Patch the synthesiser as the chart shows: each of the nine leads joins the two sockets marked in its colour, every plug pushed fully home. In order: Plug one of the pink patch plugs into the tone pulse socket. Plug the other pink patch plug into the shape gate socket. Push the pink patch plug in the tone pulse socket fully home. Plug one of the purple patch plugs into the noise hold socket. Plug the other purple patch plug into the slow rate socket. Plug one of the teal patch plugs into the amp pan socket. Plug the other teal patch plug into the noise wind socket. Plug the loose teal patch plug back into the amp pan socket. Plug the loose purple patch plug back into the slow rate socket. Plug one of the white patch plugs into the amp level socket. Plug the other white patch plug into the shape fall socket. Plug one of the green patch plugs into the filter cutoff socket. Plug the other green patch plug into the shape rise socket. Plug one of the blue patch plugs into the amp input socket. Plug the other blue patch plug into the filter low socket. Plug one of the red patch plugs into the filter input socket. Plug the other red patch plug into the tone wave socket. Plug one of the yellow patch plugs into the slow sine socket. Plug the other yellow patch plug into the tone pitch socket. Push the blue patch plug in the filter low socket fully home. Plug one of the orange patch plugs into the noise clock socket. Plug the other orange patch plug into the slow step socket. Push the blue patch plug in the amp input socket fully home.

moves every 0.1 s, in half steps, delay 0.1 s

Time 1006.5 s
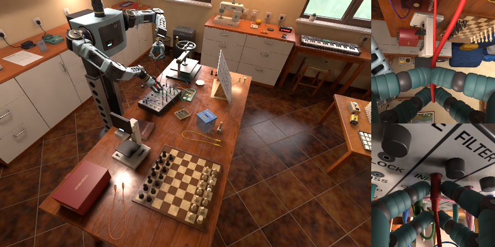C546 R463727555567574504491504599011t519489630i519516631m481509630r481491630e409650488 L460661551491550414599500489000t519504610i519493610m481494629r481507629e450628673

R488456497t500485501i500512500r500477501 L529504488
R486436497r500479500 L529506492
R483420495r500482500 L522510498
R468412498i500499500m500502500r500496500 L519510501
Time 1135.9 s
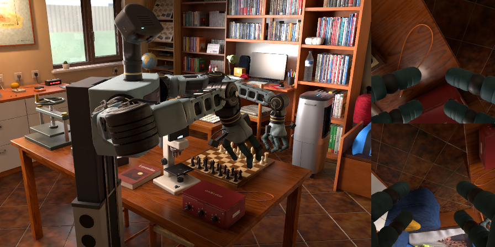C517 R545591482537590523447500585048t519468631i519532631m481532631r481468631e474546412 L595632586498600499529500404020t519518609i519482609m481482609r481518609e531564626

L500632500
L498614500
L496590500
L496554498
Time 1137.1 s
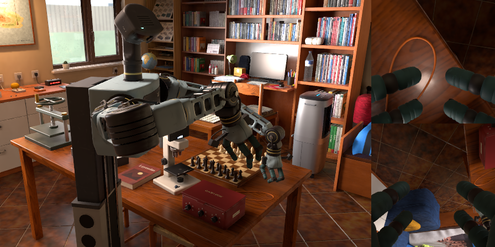C517 R545591482537590523447500585048t519468631i519532631m481532631r481468631e474546412 L593668586500600500523500403020t519518609i519482609m481482609r481518609e532578619

L478588493
L488576498
L494564498
L496554500
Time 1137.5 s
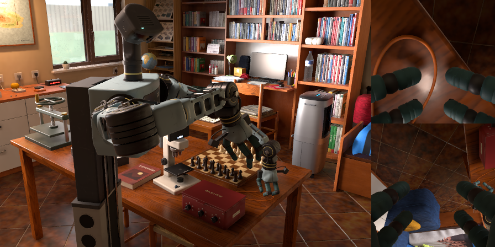C517 R545591482537590523447500585048t519468631i519532631m481532631r481468631e474546412 L590683585500600500519500402020t519518609i519482609m481482609r481518609e532586615

L498540500
L498528500
L498514500
L498506500
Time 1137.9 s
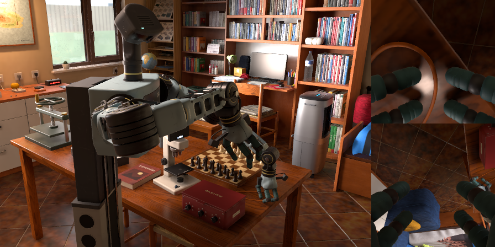C517 R545591482537590523447500585048t519468631i519532631m481532631r481468631e474546412 L590690585500600500519500402020t519518609i519482609m481482609r481518609e531591609

hold
hold
hold
Lt500495500i500505500m500504500r500495500
hold
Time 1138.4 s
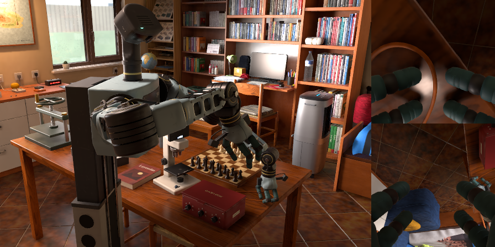C517 R545591482537590523447500585048t519468631i519532631m481532631r481468631e474546412 L590690585500600500519500402019t519518609i519482609m481482609r481518609e531592609

Lm500504500
Lt500496501i500504501m500504501r500496501
Lt500496501i500504501m500504501r500496501
Lt500496501i500504501m500504501r500496501
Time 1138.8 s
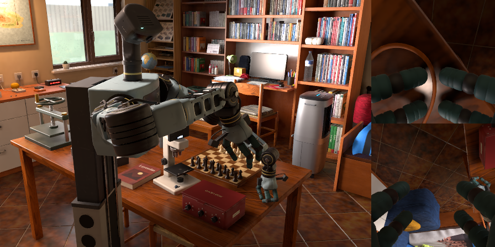C517 R545591482537590523447500585048t519468631i519532631m481532631r481468631e474546412 L590690585500600500519500402007t519512609i519488609m481487608r481512608e531592609

Lt500495500i500505500m500504500r500496500
Lt500495500i500505500m500504500r500495500
Lt500495500i500505500m500504500
Lt500495501m500504501r500496501
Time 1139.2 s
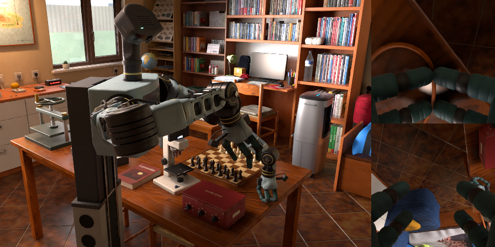C517 R545591482537590523447500585048t519468631i519532631m481532631r481468631e474546412 L590690585501600500519500402000t519507609i519492609m481492609r481507609e531592609

Lt500501500i500500499m500505500r500495500
Lt500501499i500500499
Lm500506499r500494499
Lt500498499i500502499m500502498r500498498
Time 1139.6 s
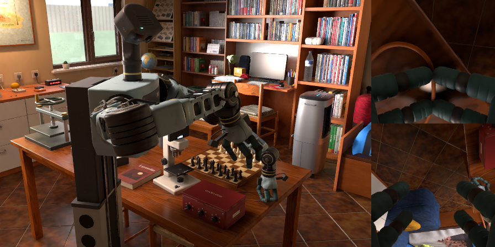C517 R545591482537590523447500585048t519468631i519532631m481532631r481468631e474546412 L590689585500600500519500402000t519507609i519492609m481493610r481506610e531591609

Lt500496498i500505497m500504496r500496496
Lm500505496r500495496
hold
hold
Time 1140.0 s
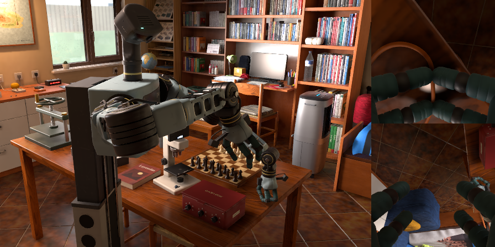C517 R545591482537590523447500585048t519468631i519532631m481532631r481468631e474546412 L590690585500600500519500402000t519506609i519492609m481493609r481506609e531592609

hold
L496496502t500494495i500509493m500510493r500490493
L496488502t500489491i500516486m500516486r500484486
L498478502t500486487i500520480m500520479r500480479
L498470502
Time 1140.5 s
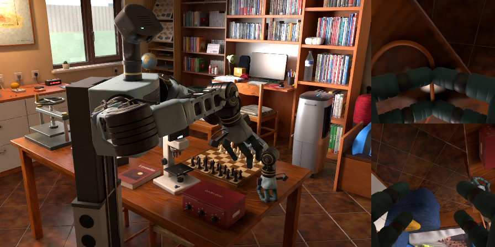C517 R545591482537590523447500585048t519468631i519532631m481532631r481468631e474546412 L590689585500600500519500402000t519505608i519493608m481493609r481505609e531591609

L498464502e505474516
L496462500
L498470500
hold
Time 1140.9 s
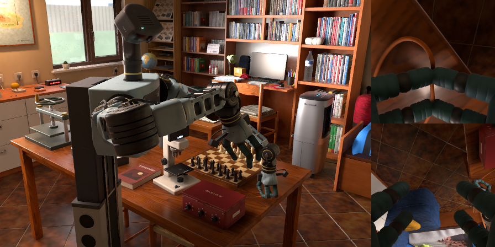C517 R545591482537590523447500585048t519468631i519532631m481532631r481468631e474546412 L590684585501600500519500402000t519505608i519494608m481494609r481505609e532587613

hold
hold
Lt500487489m500507501r500493501
Lm500500504r500501504
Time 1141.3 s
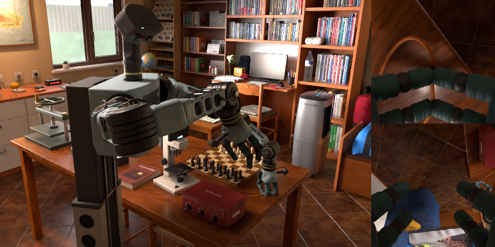C517 R545591482537590523447500585048t519468631i519532631m481532631r481468631e474546412 L590682585500600500519500402000t519505608i519494608m481494609r481505609e532586614

Lm500497505r500505505
Lm500495505r500506506
Lm500495505r500506505
Lm500496505r500505505
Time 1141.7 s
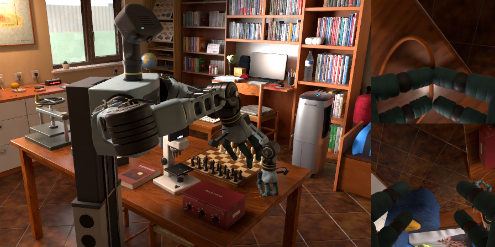C517 R545591482537590523447500585048t519468631i519532631m481532631r481468631e474546412 L590682585500600500519500402000t519505609i519494608m481491615r481509615e532586614

Lm500496505r500505505
Lm500496504r500504504
Lm500495504r500504504
Lm500495504r500505504
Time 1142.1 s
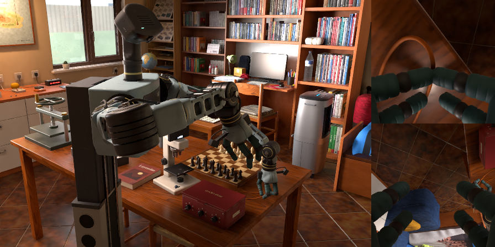C517 R545591482537590523447500585048t519468631i519532631m481532631r481468631e474546412 L590682585500600500519500402000t519505609i519494608m481486621r481515621e532586614

Lm500495504r500505504
Lm500495504r500505504
Lm500495504r500505504
Lm500495503r500505503
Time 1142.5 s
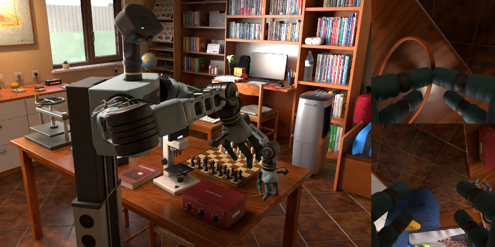C517 R545591482537590523447500585048t519468631i519532631m481532631r481468631e474546412 L590682585500600500519500402000t519505609i519494608m481480625r481520626e532586614

Lm500507502r500493502
Lm500507502r500493502
Lm500507502r500493502
Lm500508501r500492501
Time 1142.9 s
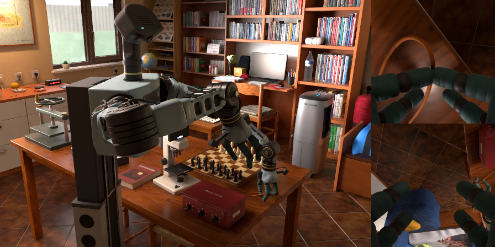C517 R545591482537590523447500585048t519468631i519532631m481532631r481468631e474546412 L590682585500600500519500402000t519505609i519494608m481483629r481518629e532586614

Lm500509500r500490500
Lm500511499r500489498
Lm500509498r500491498
hold
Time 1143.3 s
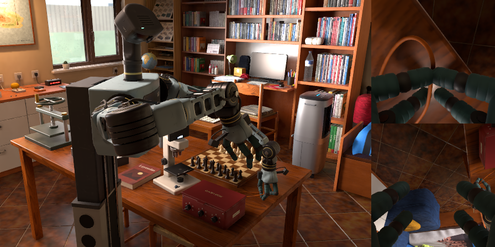C517 R545591482537590523447500585048t519468631i519532631m481532631r481468631e474546412 L590682585500600500519500402000t519505609i519494608m481492629r481508629e532586614

Lr500496499
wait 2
L488470504
L476440505
L462412508
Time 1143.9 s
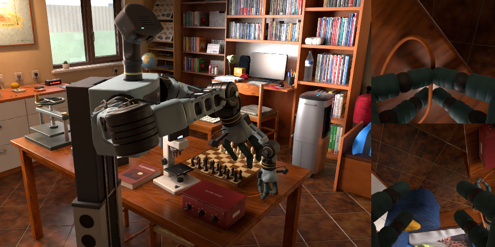C517 R545591482537590523447500585048t519468631i519532631m481532631r481468631e474546412 L590680585500600500519500402000t519505609i519494608m481493629r481506629e532585615

L450398510
L439390512498500506500
L433386513497500514500
L429386515495500524500
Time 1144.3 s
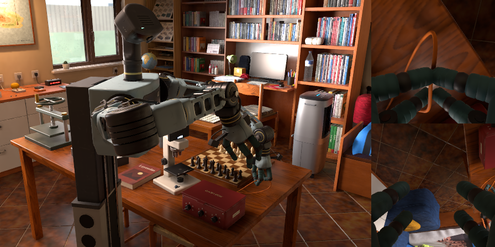C517 R545591482537590523447500585048t519468631i519532631m481532631r481468631e474546412 L582663587500600499519499402000t519505609i519494608m481493629r481506629e528575628

L427386515495500532500
L427386515492500538500
L429386515492500542500
L433384515492500546500
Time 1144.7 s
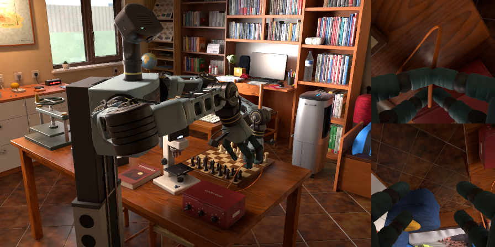C517 R545591482537590523447500585048t519468631i519532631m481532631r481468631e474546412 L570644590484599496519499402000t519505609i519494608m481493629r481506629e522568637

L438384509492500546500e496468508
L454384492490492542500
L471386473491482536500
L492388450489472528500
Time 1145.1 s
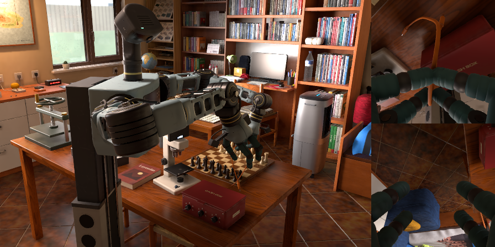C517 R545591482537590523447500585048t519468631i519532631m481532631r481468631e474546412 L560625590462592490522499402000t519505609i519494608m481493629r481506629e520563640

L507392432489464522500
L513392422489460520500
L517392419489458518500
L515392419489458518500
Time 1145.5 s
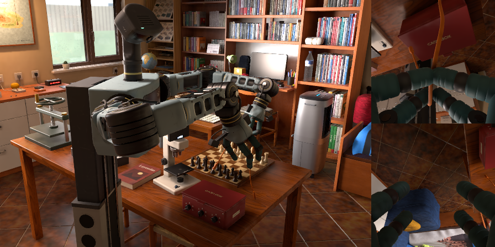C517 R545591482537590523447500585048t519468631i519532631m481532631r481468631e474546412 L561607579455586477542497409000t519505609i519494608m481493629r481506629e523559637

L517392419489458516500
L515392421489456516500e523470467
L517394421489456516500e519464467
L515394421489456516500e519468467
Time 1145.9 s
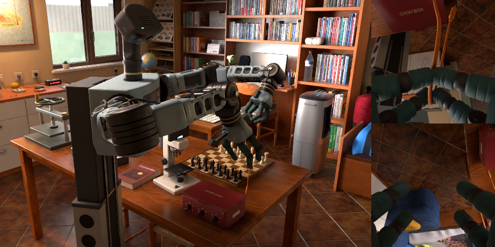C517 R545591482537590523447500585048t519468631i519532631m481532631r481468631e474546412 L564589565455580461563497422000t519505609i519494608m481493629r481506629e527555632

R498502502 L515396419489456514500e517470467
R505518514502506496500 L518404413485454513500e513472471
R511540528502514492500 L520416407484450511500e509478476
R520568547504522488500 L522430397478444509500e507486484
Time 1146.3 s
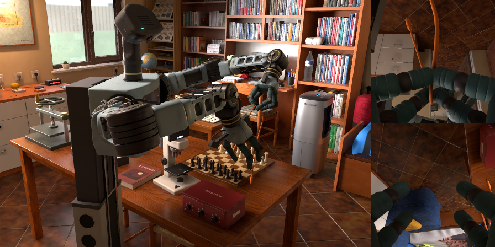C517 R546593483538589523448500586048t519468631i519532631m481532631r481468631e474546412 L568572551461574445581499441000t519505609i519494608m481493629r481506629e529549627

R527586561505528482500 L523440391476440507500e502490492
R531600571507532480500 L523446387474436507500
R533604577509534478500 L523448385474436507500
R531606577509534478500 L523450383472436505500
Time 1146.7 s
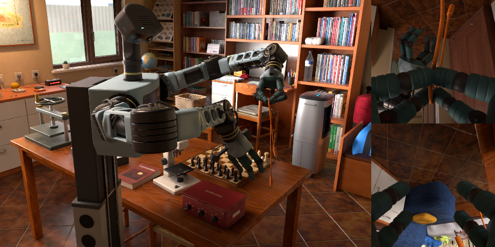C517 R552607493549585518463502593048t519468631i519532631m481532631r481468631e484548417 L573562532480565426596498472000t519505609i519494608m481493629r481506629e530547624

R531602575509534478500 L521450385472436505500
R525588565509528480500 L516458401476446503500
R520568553507522484500 L511464422480458501500
R511540532504514490500 L506478452488474500500
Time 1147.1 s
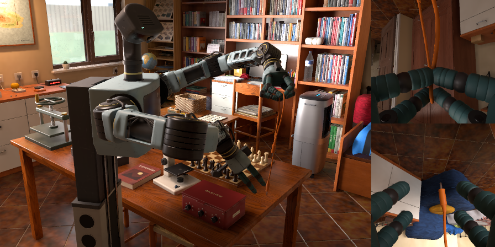C517 R557624504561579511481501598048t519468631i519532631m481532631r481468631e500557428 L577554513505554416600500506000t519505609i519494608m481493629r481506629e531543621

R503518516 L501488476492486500500
hold
hold
R498500500
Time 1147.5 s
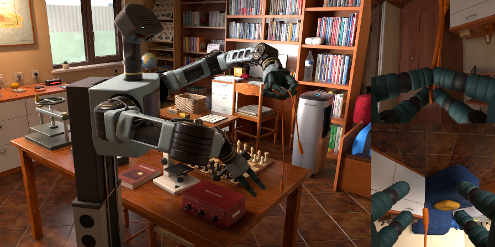C517 R558627507564577509485500599048t519468631i519532631m481532631r481468631e504561432 L578552509513550414599500515000t519505609i519494608m481493629r481506629e531540619

hold
hold
L496500500
hold
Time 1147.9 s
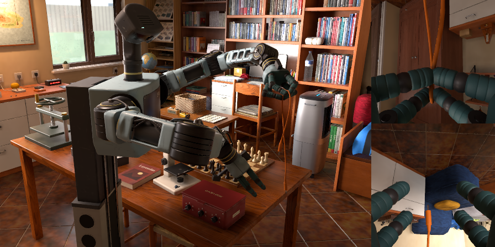C517 R559628507564577509485500599048t519468631i519532631m481532631r481468631e504561432 L578552509513550414599500515000t519505609i519494608m481493629r481506629e531541619

L496502500
hold
L498500500
hold
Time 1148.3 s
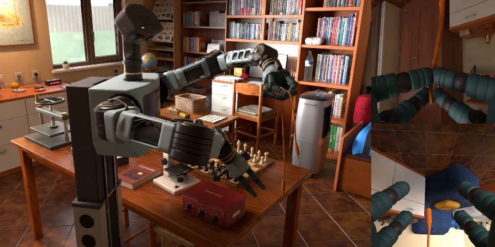C517 R559628507564577509485500599048t519468631i519532631m481532631r481468631e504561432 L578552509513550414599500515000t519505609i519494608m481493629r481506629e531541619

hold
hold
hold
hold
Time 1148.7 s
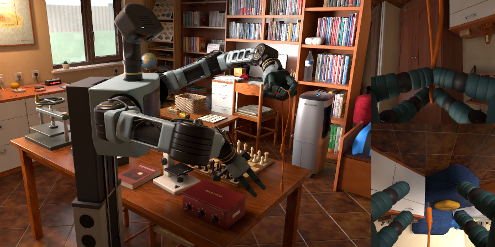C517 R559628507564577509485500599048t519468631i519532631m481532631r481468631e504561432 L578552509513550414599500515000t519505609i519494608m481493629r481506629e531541619

hold
hold
hold
hold
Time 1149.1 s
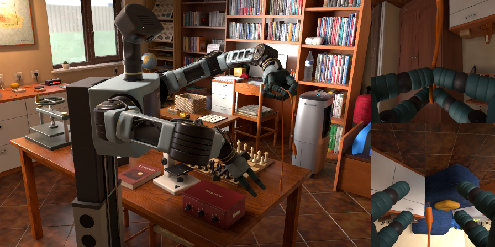C517 R559628507564577509485500599048t519468631i519532631m481532631r481468631e504561432 L578552509513550414599500515000t519505609i519494608m481493629r481506629e531541619

hold
hold
hold
hold
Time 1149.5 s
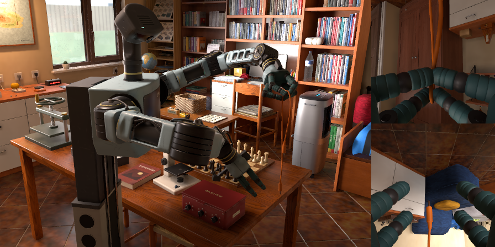C517 R559628507564577509485500599048t519468631i519532631m481532631r481468631e504561432 L578552509513550414599500515000t519505609i519494608m481493629r481506629e531541619

hold
hold
hold
hold
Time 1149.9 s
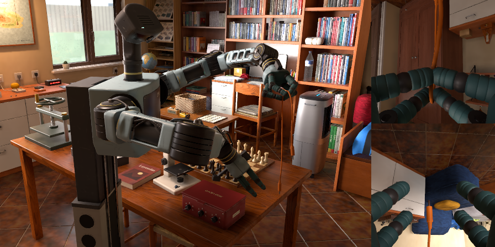C517 R559628507564577509485500599048t519468631i519532631m481532631r481468631e504561432 L578552509513550414599500515000t519505609i519494608m481493629r481506629e531541619

hold
hold
hold
hold
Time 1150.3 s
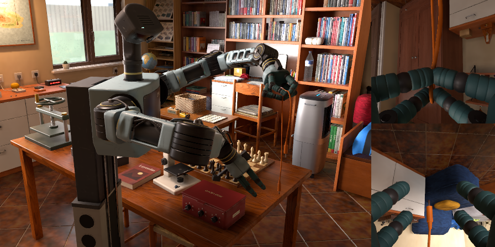C517 R559628507564577509485500599048t519468631i519532631m481532631r481468631e504561432 L578552509513550414599500515000t519505609i519494608m481493629r481506629e531541619

hold
hold
hold
hold
